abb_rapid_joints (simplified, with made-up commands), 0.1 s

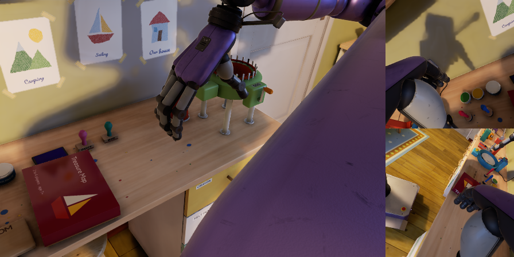R joints 91 78 -81 130 105 -73 -18, 484 -395 207, -14 -18 -97, 30 93 -21, 168, tips 25 -43 201, 37 206 201, 7 207 202, -22 208 196, -49 203 163. L joints 75 27 -56 104 43 -100 57, 831 158 262, 0 0 -100, -100 0 0, 168, tips 26 19 216, 37 -182 218, 7 -183 219, -22 -184 213, -49 -181 180. Torso joints 412. Camera 121 260 691, 44 -68 -58, -81 -58 7
T_ROB_R: MoveAbsJ [91.1,77.5,-80.6,130.3,105.1,-72.9,-18.4], v10, fine, tool0;
T_ROB_R: g_MoveTo 168.0;
T_ROB_R: Set_thumb [25.5,-43.3,201.1];
T_ROB_R: Set_index [36.9,206.3,200.8];
T_ROB_R: Set_middle [7.1,206.9,201.8];
T_ROB_R: Set_ring [-21.7,207.9,195.9];
T_ROB_R: Set_little [-48.7,203.0,163.3];
T_ROB_L: MoveAbsJ [75.3,27.0,-55.9,103.5,43.0,-99.9,56.8], v10, fine, tool0;
T_ROB_L: g_MoveTo 168.0;
T_ROB_L: Set_thumb [26.4,18.5,216.2];
T_ROB_L: Set_index [36.8,-182.4,218.3];
T_ROB_L: Set_middle [7.0,-183.0,219.2];
T_ROB_L: Set_ring [-21.9,-183.9,212.8];
T_ROB_L: Set_little [-49.0,-180.9,179.9];
Set_torso [412.3];

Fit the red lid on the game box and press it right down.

Stop;
